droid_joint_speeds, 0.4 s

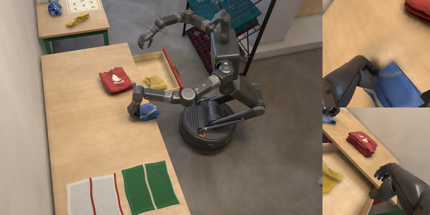R joints 83 53 -65 100 71 -55 13, 606 -192 882, 17 11 -98, 82 53 21, 44, tips 15 17 125, 21 76 126, 4 76 126, -13 77 122, -28 80 109. L joints 95 41 -78 48 78 -84 24, 633 395 808, -44 -14 -88, -84 -27 47, 0, tips 14 -44 122, 16 -59 125, 4 -58 126, -13 -52 122, -28 -54 110. Torso joints 172. Base. Camera 563 1588 2383, -4 -62 -78, -100 0 6

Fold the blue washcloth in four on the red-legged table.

[0.00, 0.00, 0.00, 0.00, 0.00, 0.00, 0.00, 0.54, 0.000, 0.000, 0.000, 0.000, 0.000, 0.000, 0.000, 0.000, 0.000, 0.000, 0.000, 0.000, 0.000, 0.000, 0.000, 0.01, -0.11, 0.01, -0.25, 0.00, 0.02, -0.14, 1.00, 0.000, 0.000, 0.000, 0.000, 0.000, 0.000, 0.000, 0.000, 0.000, 0.000, 0.000, 0.000, 0.000, 0.000, 0.000, 0.000, 0.000, 0.000, 0.000]
